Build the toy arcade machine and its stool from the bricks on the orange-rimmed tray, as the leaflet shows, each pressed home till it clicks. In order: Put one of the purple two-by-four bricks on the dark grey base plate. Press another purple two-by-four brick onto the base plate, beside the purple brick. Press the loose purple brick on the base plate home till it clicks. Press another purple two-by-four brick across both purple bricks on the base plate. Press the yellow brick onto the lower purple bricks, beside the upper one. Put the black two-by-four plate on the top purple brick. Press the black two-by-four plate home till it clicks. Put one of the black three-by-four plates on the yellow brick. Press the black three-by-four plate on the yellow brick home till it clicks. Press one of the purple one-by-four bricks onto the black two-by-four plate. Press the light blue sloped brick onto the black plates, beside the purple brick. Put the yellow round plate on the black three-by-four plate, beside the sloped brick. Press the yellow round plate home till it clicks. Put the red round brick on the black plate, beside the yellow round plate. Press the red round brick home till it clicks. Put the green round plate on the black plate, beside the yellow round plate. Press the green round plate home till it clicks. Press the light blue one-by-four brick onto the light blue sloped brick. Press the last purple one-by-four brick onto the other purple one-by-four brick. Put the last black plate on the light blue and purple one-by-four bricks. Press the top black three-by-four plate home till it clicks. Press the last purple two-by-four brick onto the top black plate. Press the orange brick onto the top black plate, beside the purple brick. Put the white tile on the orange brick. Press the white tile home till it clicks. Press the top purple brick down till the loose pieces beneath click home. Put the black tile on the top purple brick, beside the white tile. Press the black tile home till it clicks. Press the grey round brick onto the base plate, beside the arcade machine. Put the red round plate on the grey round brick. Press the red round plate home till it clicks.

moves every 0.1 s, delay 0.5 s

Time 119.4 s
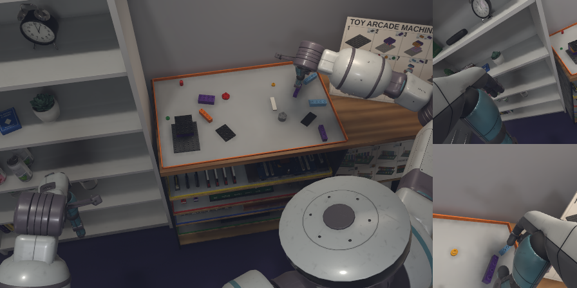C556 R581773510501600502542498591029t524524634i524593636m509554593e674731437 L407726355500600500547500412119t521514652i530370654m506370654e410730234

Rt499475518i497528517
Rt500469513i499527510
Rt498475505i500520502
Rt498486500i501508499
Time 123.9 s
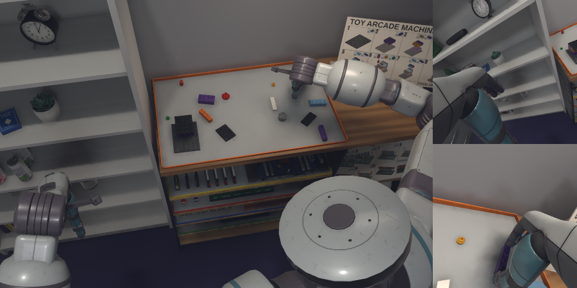C556 R580785510501600502542497591035t521519653i522596655m509554581e674735437 L408726355500600500547500412119t521514652i530370654m506370654e410730234

R464496486500480500500e493497504
R465496486500480501500e492497504
R465496486499480501500e492496504
R465497485499480501500
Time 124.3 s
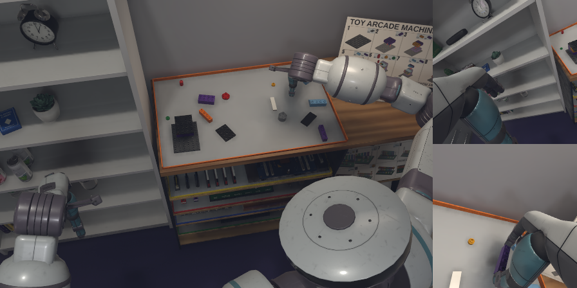C556 R571779506501600503526497597036t522519653i522596655m509556579e672733438 L408726355500600500547500412119t521514652i530370654m506370654e410730234

R465498486500480501500
R465498485500480501500
R465497486500480501500
R465496486500480501500e486499506
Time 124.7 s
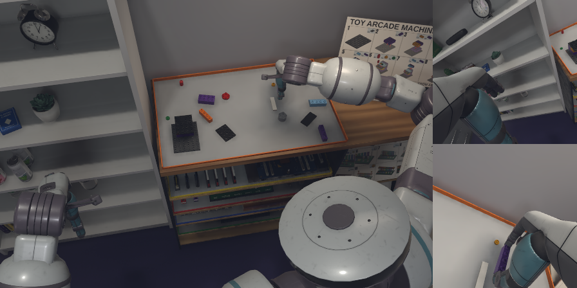C556 R556777500501600503499497600036t522519653i522596655m509556578e668732440 L407726355500600500547500412119t521514652i530370654m506370654e410730234

R465497486500480501500e485497506
R465497486499480501500e485498506
R465497486499480501500e484498506
R464498486500480501500
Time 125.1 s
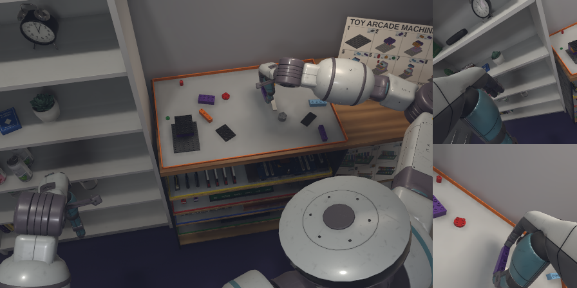C556 R542776495500600503471497596036t522519653i522596655m509556578e663733443 L407726355500600500547500412119t521514652i530370654m506370654e410730234

R465497486500480501500
R465497485499480501500
R465497486499480501500
R464497486500480500500e476500507
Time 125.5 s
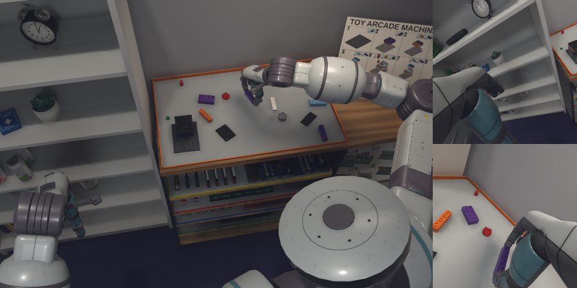C556 R528774489499600503446497584036t522519653i522596655m509556578e657732445 L407726355500600500547500412119t521514652i530370654m506370654e410730234

R464497486500480500500e473498507
R465497485500480501500e475499506
R465497486500481501500
R465497486500481501500
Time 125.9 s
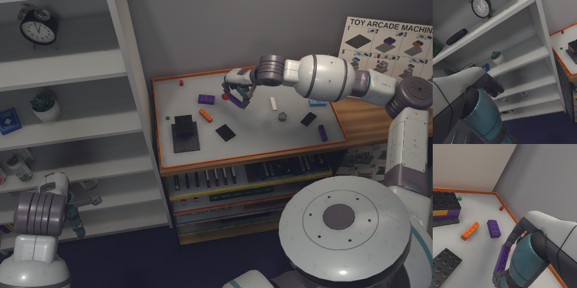C556 R513773484498600502425497566036t522519653i522596655m509556578e648732449 L407726355500600500547500412119t521514652i530370654m506370654e410730234

R465497486499480501500
R465497486499480500500
R465497486500480500500e463503504
R465497486500481500500e465502502
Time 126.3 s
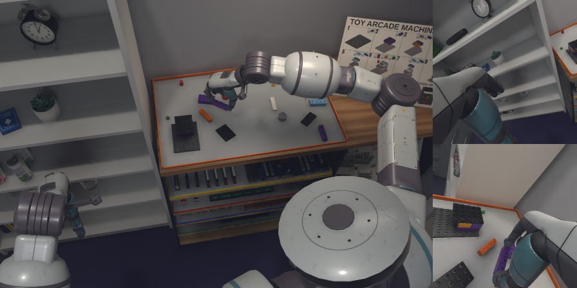C556 R499772478498600502410497543036t522519653i522596655m509556578e637732451 L407726355500600500547500412119t521514652i530370654m506370654e410730234

R468497487500482501500e466504501
R471496488500484501500e469505500
R476499490500487500500e470505500
R481499492499490500500e478503499
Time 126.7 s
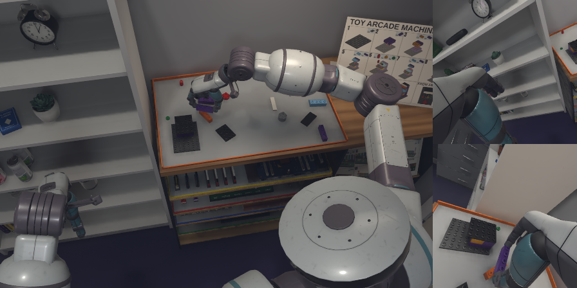C556 R485771473498600501401498516036t522519653i522596655m509556578e623734454 L408726355500600500547500412119t521514652i530370654m506370654e410730234

R487499495500493500500
R493499497500496501500
hold
R499500500
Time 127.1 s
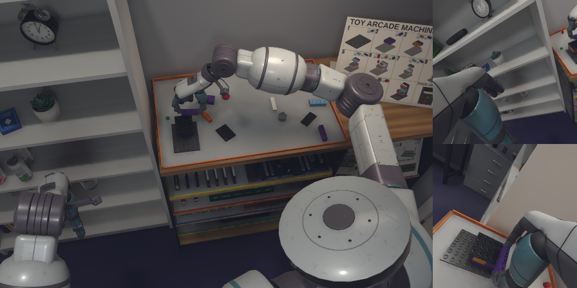C556 R473770468497600501400497493036t522519653i522596655m509556578e610735454 L407726355500600500547500412119t521514652i530370654m506370654e410730234

R500500500500500500500
hold
R500500500
R499503502
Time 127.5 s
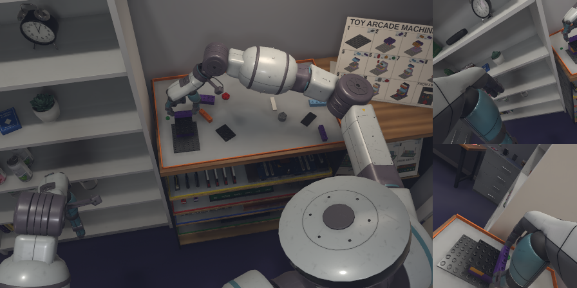C556 R469769467497600500401497486036t522519653i522596655m509556578e606736454 L407726355500600500547500412119t521514652i530370654m506370654e410730234

R499506504500499500500
R499507504
R500505502
R500504501
R500503500
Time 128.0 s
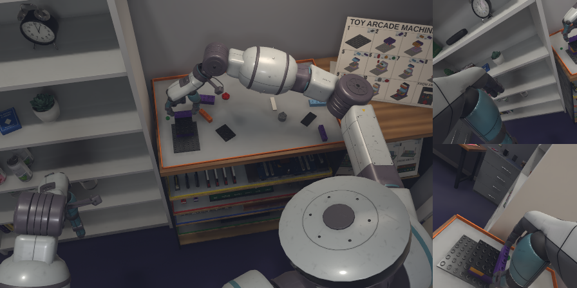C556 R469770467497600500401497486036t522519653i522596655m509556578e606736454 L407726355500600500547500412119t521514652i530370654m506370654e410730234

R499503500
R498504500
R499506501
R499509500
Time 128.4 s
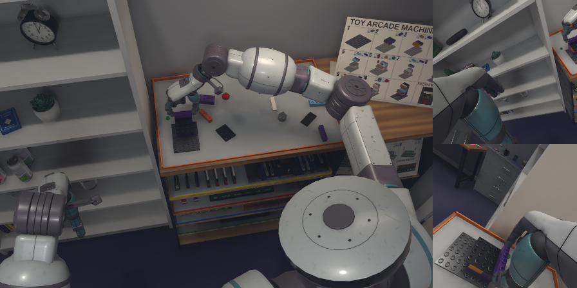C556 R469772468497600500401497485036t522519653i522596655m509556578e605738454 L407726355500600500547500412119t521514652i530370654m506370654e410730234

R499513500
R499515500
hold
hold
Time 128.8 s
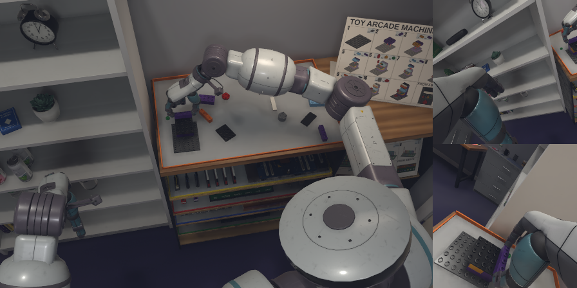C556 R468773468497600500401497485036t522519653i522596655m509556578e605738454 L408725355500600500547500412119t521514652i530370654m506370654e410730234

R499507501
R499502501
R499501501
hold
R500501500500500500500
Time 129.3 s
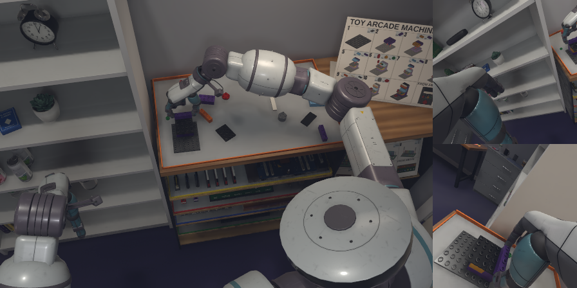C556 R468774468496600501401496485036t521519653i521596654m509556578e605739454 L408725355500600500547500412119t521514652i530370654m506370654e410730234

hold
hold
Rt501516498i502484498
Rt500501500i500500501
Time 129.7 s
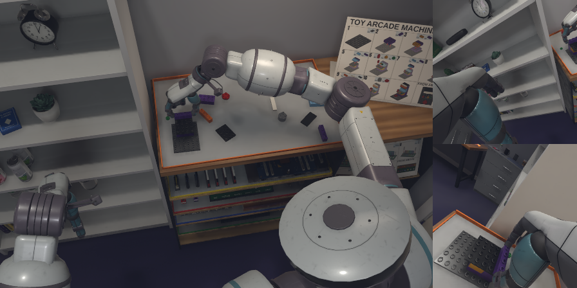C556 R468773468497600500401497485036t522519653i522596655m509556578e605739454 L408726355500600500547500412119t521514652i530370654m506370654e410730234

Rt500499500i500501500
hold
Rt500499500i500500499
Ri500501500
Rt500495500i500504500m500500501
Rt500494500i500507500m500499507
Rt500496500i500504500m500498509
Rt500499500m500498509
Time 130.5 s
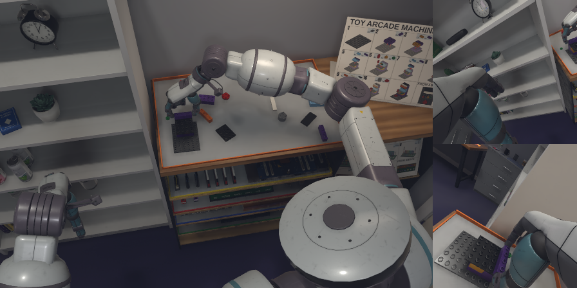C556 R468774468497600500401497485040t522516653i522598654m509556578e605739454 L407726355500600500547500412119t521514652i530370654m506370654e410730234

R499495500t500501500i500499500m500500507
R499487500m500501505e499490500
R509481501500501500500m500501504
R526483503500503499500
R543489506500505498500t500498500i500503500
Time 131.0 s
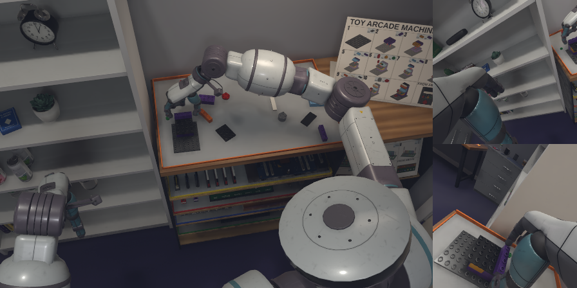C556 R468774468497600500401497485047t522511653i522604655m509554586e605739454 L407726355500600500547500412119t521514652i530370654m506370654e410730234

R553495508500507498500e549495500
R557499508500507498500e553495498
R558501507500507497500e555497495
R558502507499507497500e553499493
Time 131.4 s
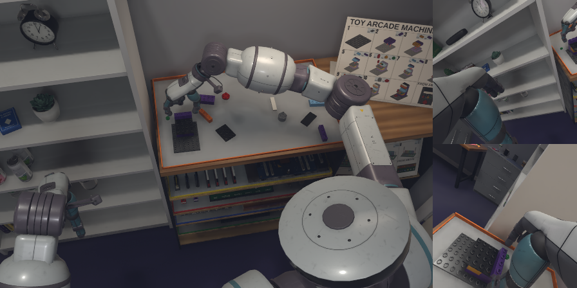C556 R470769468497600500401497486046t522512653i522603655m509554592e608735454 L407726355500600500547500412119t521514652i530370654m506370654e410730234

R557502508499507497500e552501491
R558503508499507497500e551501489
R558503508499507497500e549501487
R558502508499507497500e550498484
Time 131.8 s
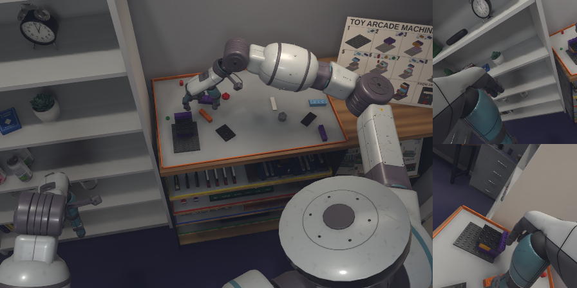C556 R491767471499600501400500495049t522511653i522606655m509554593e629734453 L408726355500600500547500412119t521514652i530370654m506370654e410730234

R557502508499507497500
R557502508499507497500
R558503508499507497500
R558503508499507497500e544499477
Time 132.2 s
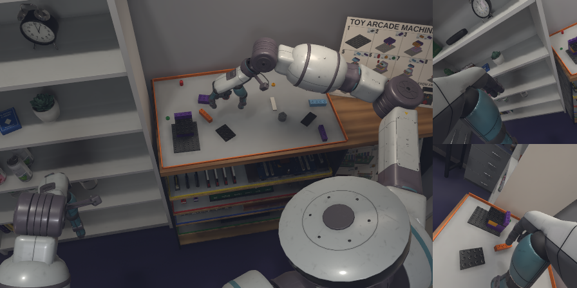C556 R515768473503600501400503505049t522511653i522606655m509554593e650734448 L407726355500600500547500412119t521514652i530370654m506370654e410730234

R558502508499507497500
R557501507499507497500
R557502507499507497500
R558503508499507497500
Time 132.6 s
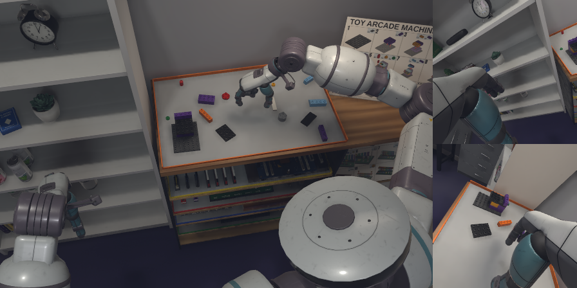C556 R538769476506600500401506515049t522511653i522606655m509554593e669735440 L407726355500600500547500412119t521514652i530370654m506370654e410730234

R558503509499507497500
R558503508499507497500
R557502507499507497500
R556502507499507497500
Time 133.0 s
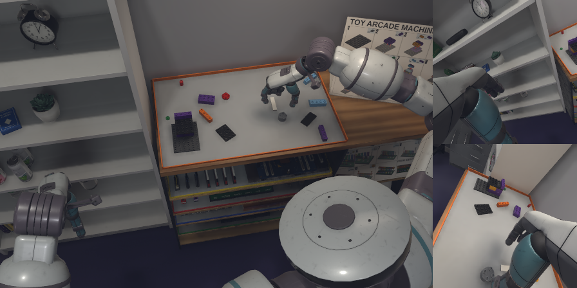C556 R561769478509600498404509525049t522511653i522606655m509554593e686735429 L408726355500600500547500412119t521514652i530370654m506370654e410730234

R554502507499507497500
R548502507499506498500
R540501506499505498500
R530501504499504498500
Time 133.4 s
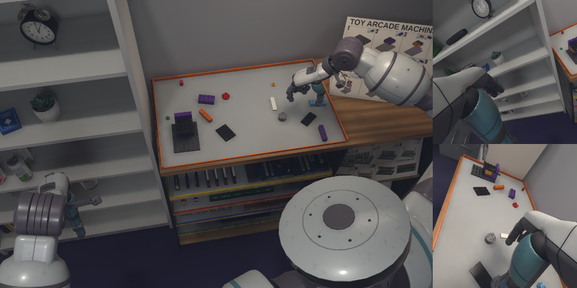C556 R585771481512599496407512534049t522511653i522606655m509554593e699736417 L407726355500600500547500412119t521514652i530370654m506370654e410730234

R521501503
R513501502500501499500
hold
hold
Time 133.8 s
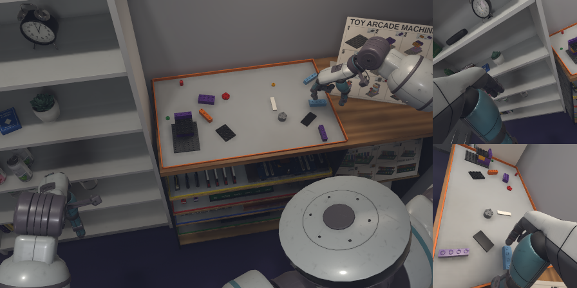C556 R606771483514599494410515542049t522511653i522606655m509554593e708737406 L408726355500600500547500412119t521514652i530370654m506370654e410730234

hold
R500508499
R500516498500501500500
R501523497
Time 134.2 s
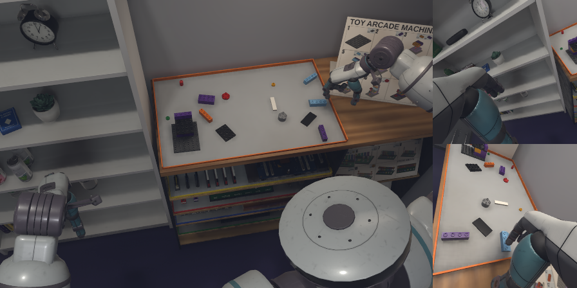C556 R614772484515599492412517545049t522511653i522606655m509554593e710737403 L407726355500600500547500412119t521514652i530370654m506370654e410730234

R501523498
R500520499
R500516500
R500512500
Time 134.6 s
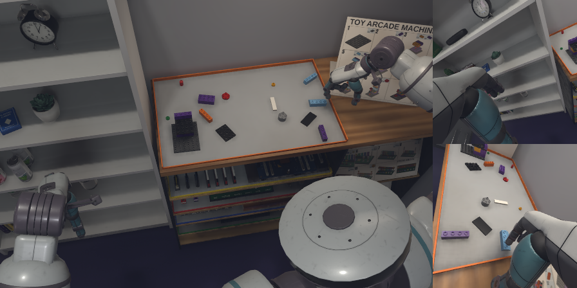C556 R614774484515599492412517545049t522511653i522606655m509554593e711737403 L407726355500600500547500412119t521514652i530370654m506370654e410730234

R500508500
R498504503
R496502506
R495500509
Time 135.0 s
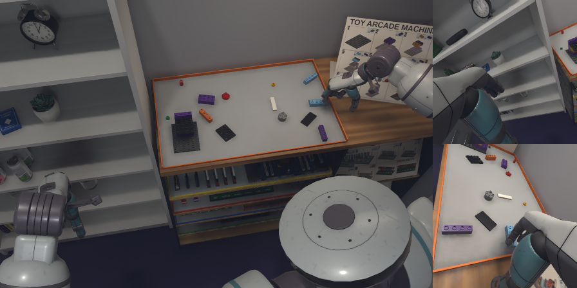C556 R614782483515599492412517545049t522511653i522606655m509554593e711737401 L408726355500600500547500412119t521514652i530370654m506370654e410730234

R495500510
R495500510
R495500509501500499500
R494500509
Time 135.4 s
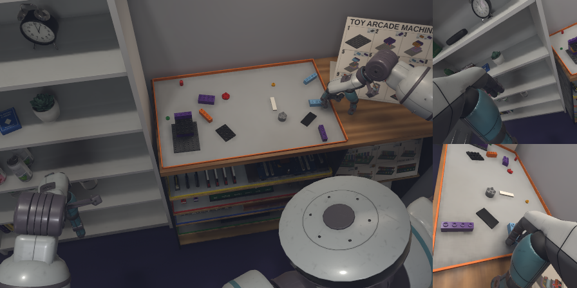C556 R613785484515599492412517545049t522511653i522606655m509554593e711738402 L408726355500600500547500412119t521514652i530370654m506370654e410730234

R494500510e494498509
R494500510e494498508
R495499510e494497508
R495500509
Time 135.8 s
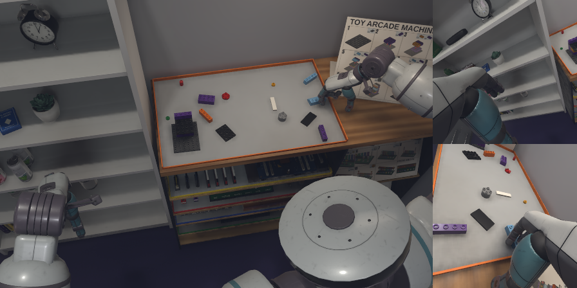C556 R611785488515599492413517545049t522511653i522606655m509554593e708738406 L407726355500600500547500412119t521514652i530370654m506370654e410730234

R495499510
R495500509
R495500508
R496500506
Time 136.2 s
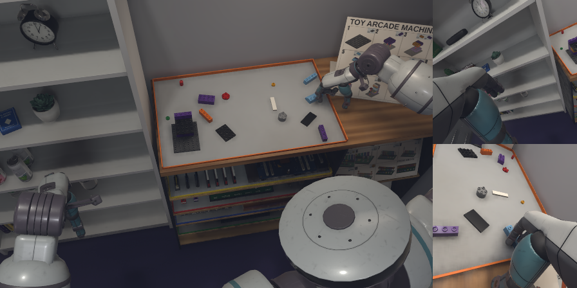C556 R609785492516598493413517546049t522511653i522606655m509554593e706738409 L407726355500600500547500412119t521514652i530370654m506370654e410730234

R498500505
R500500501
R501500499
R501500498
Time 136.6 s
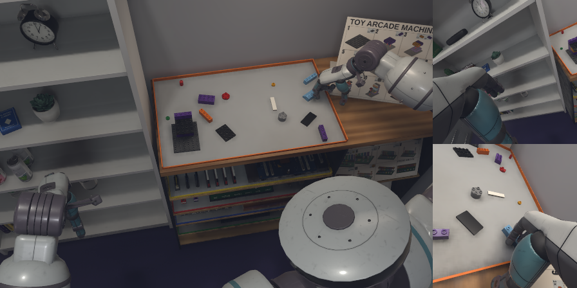C556 R607785496516598493413517545049t522511653i522606655m509554593e703738412 L407726355500600500547500412119t521514652i530370654m506370654e410730234

hold
hold
hold
R500491500i500499500
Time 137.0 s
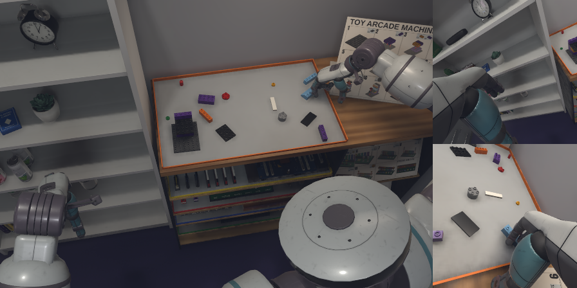C556 R607785497516598493413517545049t522511653i522606655m509554593e703738413 L407726355500600500547500412119t521514652i530370654m506370654e410730234

R500482500500501500500
R498478501500506501500
R497483502500512501500t500503500i500498500
R496489503501516502500i500497500
R495494504501519502500t500512500i501488500m500500498
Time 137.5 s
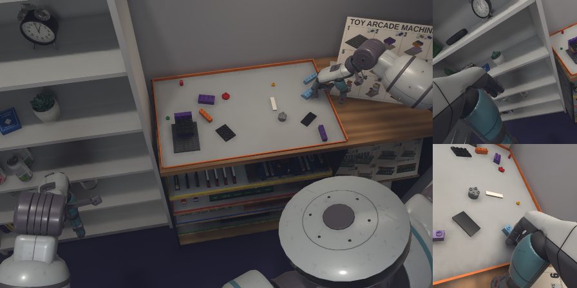C556 R607785497516598493413517545049t522511653i522606655m509554593e703738413 L407726355500600500547500412119t521514652i530370654m506370654e410730234

R495497504501520502500t500501500i500499500m499500500
R495498503502520501500i500501500m500500501
R495498503502520501500m500500501
R495498503502520501500t499498500
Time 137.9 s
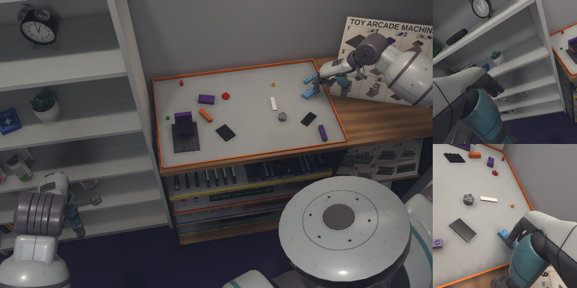C556 R606777497514599491418516555047t522511653i522605655m509554593e703737413 L407726355500600500547500412119t521514652i530370654m506370654e410730234

R495498504502520501500
R495498503502519501500
R494498503503519501500e497496504
R494498503503520501500
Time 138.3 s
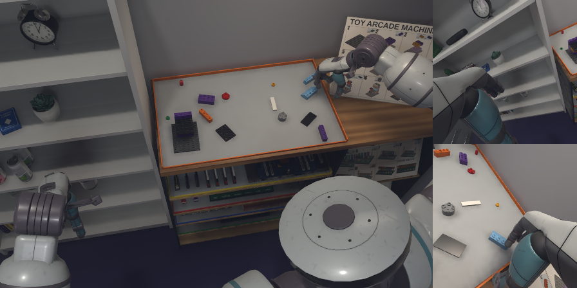C556 R604776498509599490436513575043t522515653i522601655m508554593e703737412 L407726355500600500547500412119t521514652i530370654m506370654e410730234

R494497503503520500500
R495498503502520500500
R494498503502519500500
R495498503502519500500
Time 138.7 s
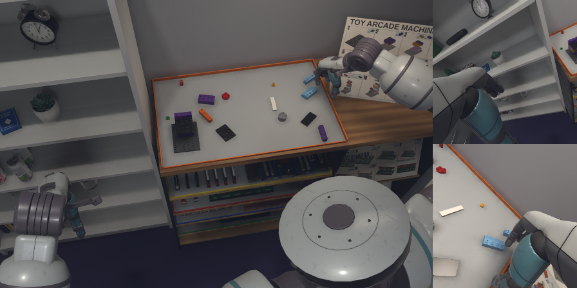C556 R602775500504599490459511590044t521513653i522602655m509554593e702737414 L407726355500600500547500412119t521514652i530370654m506370654e410730234

R494498503502520500500
R494498503503520499500
R493498503503520499500
R494498502502520499500e483497515
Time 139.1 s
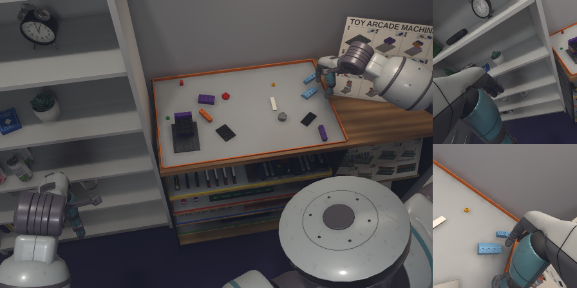C556 R599774501501600493486507599044t521513653i522602655m509554593e699736417 L407726355500600500547500412119t521514652i530370654m506370654e410730234

R494499502502520499500e482495515
R494498503502519498500
R493498503502519498500
R494499503501519498500
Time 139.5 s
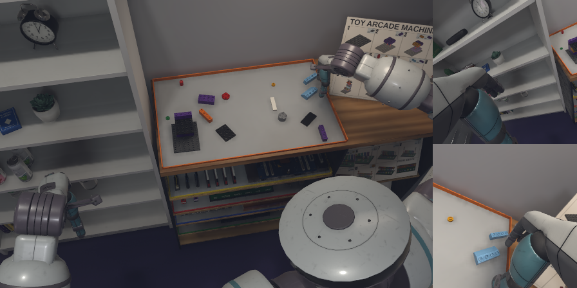C556 R597773503499600496513504599044t521513653i522602655m509554593e694736422 L408726355500600500547500412119t521514652i530370654m506370654e410730234

R494499503501519498500
R494499503502518498500
R495499502502515498500
R496499501501512499500e486496509
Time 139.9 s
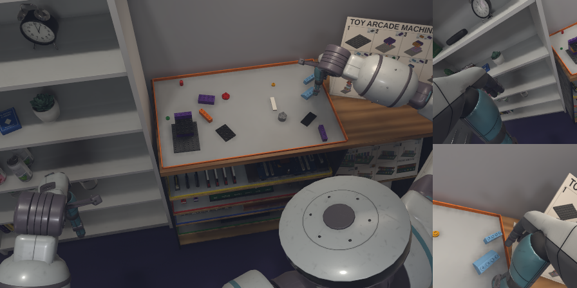C556 R595772504499600500540501592044t521513653i522602655m509554593e687735428 L408726355500600500547500412119t521514652i530370654m506370654e410730234

R497499501500509499500
R498499501500506499500
R499499501500503499500
hold
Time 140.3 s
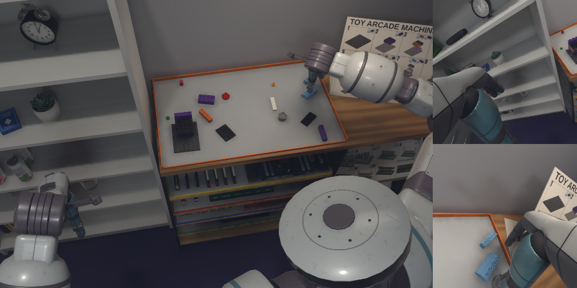C556 R593772505500600502562498578044t521513653i522602655m509554593e679735434 L407726355500600500547500412119t521514652i530370654m506370654e410730234

hold
hold
R500508500
R499515500499501500500
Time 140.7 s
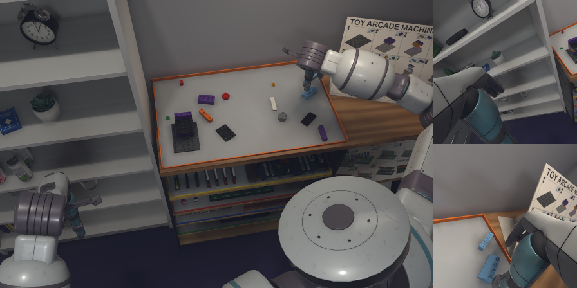C556 R592771506501600503571497571044t521513653i522602655m509554593e675734436 L407726355500600500547500412119t521514652i530370654m506370654e410730234

R499521501
R499523501
R499522501500501500500
R500519500
R500516500
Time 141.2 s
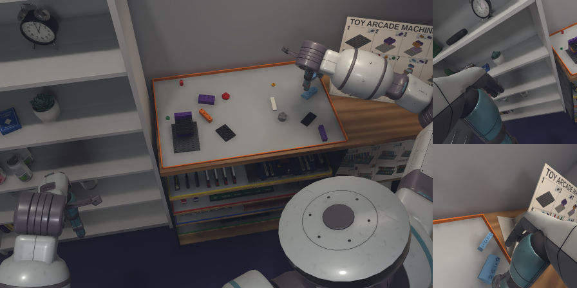C556 R592773506502600503571497570044t521513653i522602655m509554593e675735436 L407726355500600500547500412119t521514652i530370654m506370654e410730234

R500513500
R500509500e502500499
R500506500
hold
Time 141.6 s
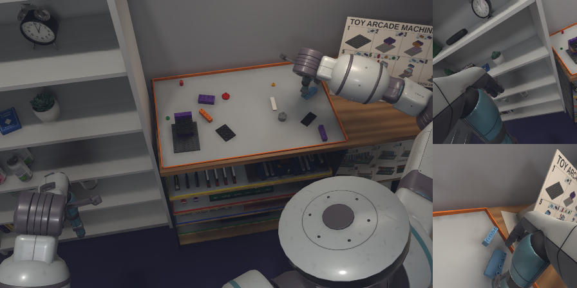C556 R591782506502600502572498569044t521513653i522602655m509554593e675738437 L408726355500600500547500412119t521514652i530370654m506370654e410730234

hold
Rt500502500i499498500
R500501500t500506500i499495500
Rt500509500i500492500
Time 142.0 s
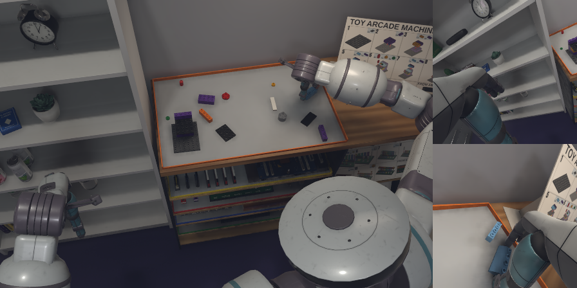C556 R591787506502600502572498569044t521513653i522602655m509554593e675738437 L407726355500600500547500412119t521514652i530370654m506370654e410730234

Rt500511500i501490500
Rt501507499m500500499
Rt502519497i503480497m500500496
R500500500t503531494i505469493
Rt502532494i504468493m500500496
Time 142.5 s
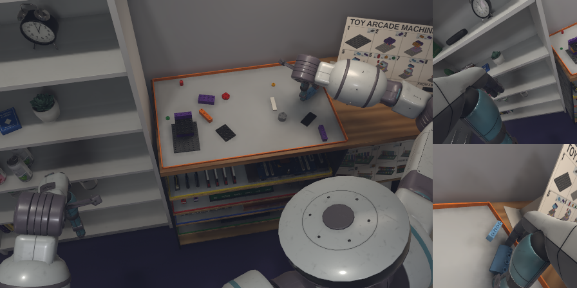C556 R591787506502600502572498569040t521516653i521599655m509554593e675739437 L407726355500600500547500412119t521514652i530370654m506370654e410730234

Rt502535492i504466492m500500496
Ri504467492m500500496
Rm500500496
Rm500500496
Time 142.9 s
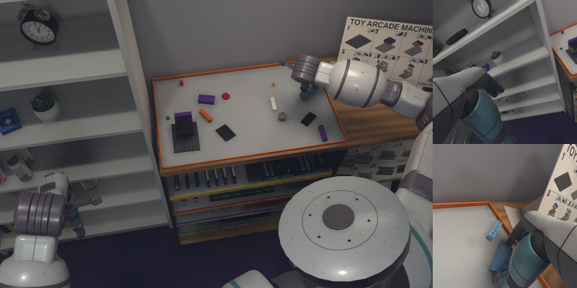C556 R591787506502600502572498569036t522519653i522596655m509554590e675739437 L407726355500600500547500412119t521514652i530370654m506370654e410730234

hold
Rm500500496
R500495500
R500486500
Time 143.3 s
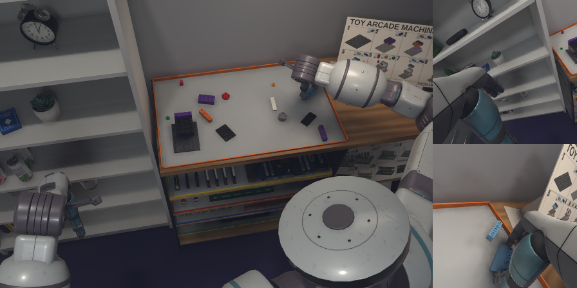C556 R591787506502600502572498569036t521519653i521596654m509555585e675739437 L407726355500600500547500412119t521514652i530370654m506370654e410730234

R494480497500496500500m500501498
R483481493500490500500
R473486490500484500500
R468490488500481500500e494494503
